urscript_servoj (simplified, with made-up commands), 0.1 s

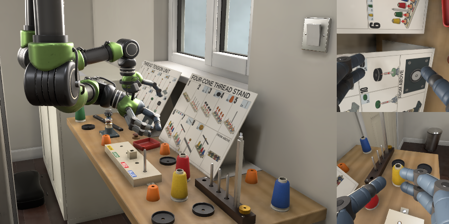R joints -67 -11 92 -72 -87 -157, 346 -104 173, 37 -84 -40, -91 -41 2, 19, tips 0 -18 145, 12 18 146, -12 18 146. L joints 15 -12 111 0 -99 -15, 463 300 152, 64 0 -76, -76 0 -64, 81, tips 0 50 146, 12 -48 147, -12 -48 147. Torso joints 726. Base. Camera 28 -1095 513, 33 90 -27, 94 -34 1
right: servoj([-1.1658, -0.1907, 1.6122, -1.2485, -1.5242, -2.7380])
right: rq_move(216)
right: set_thumb([0.000, -0.018, 0.145])
right: set_index([0.012, 0.018, 0.146])
right: set_middle([-0.012, 0.018, 0.146])
left: servoj([0.2650, -0.2112, 1.9355, 0.0001, -1.7208, -0.2670])
left: rq_move(91)
left: set_thumb([0.000, 0.050, 0.146])
left: set_index([0.012, -0.048, 0.147])
left: set_middle([-0.012, -0.048, 0.147])
set_torso([0.726])
set_base([0.000, 0.000, 0.0000])

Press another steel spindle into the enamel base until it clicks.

right: servoj([-0.9199, -0.2023, 1.6383, -1.2888, -1.3951, -2.8096])
right: rq_move(215)
right: set_thumb([0.000, -0.019, 0.145])
right: set_index([0.012, 0.018, 0.147])
left: set_index([0.012, -0.049, 0.147])
left: set_middle([-0.012, -0.049, 0.147])
set_base([0.000, 0.000, 0.0001])
